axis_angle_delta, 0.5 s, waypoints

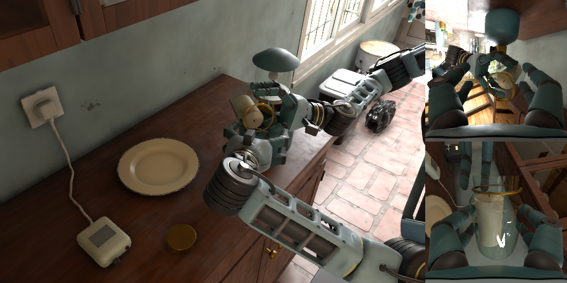R 430 307 234, 64 73 22, -4 -26 96, 70, tips 19 -41 130, 19 45 131, -19 45 131, -19 -41 131. L 373 365 217, 34 -89 -31, 93 37 -6, 85, tips 19 50 131, 19 -51 131, -19 -51 131, -19 51 131. Camera 103 838 661, 49 -58 -65, -76 -65 1

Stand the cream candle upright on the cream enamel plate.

right position: -0.1 0.0 0.0; gripper: 5.5; thumb: 0.0 4.5 -1.5; index: 0.0 -6.8 -3.5; middle: 0.0 -6.7 -3.6; ring: 0.0 6.3 -3.4
left position: 0.0 0.1 0.0; gripper: 0.5; thumb: 0.0 -3.5 -0.1; index: 0.0 4.7 -0.7; middle: 0.0 0.0 0.0; ring: 0.0 0.0 0.0
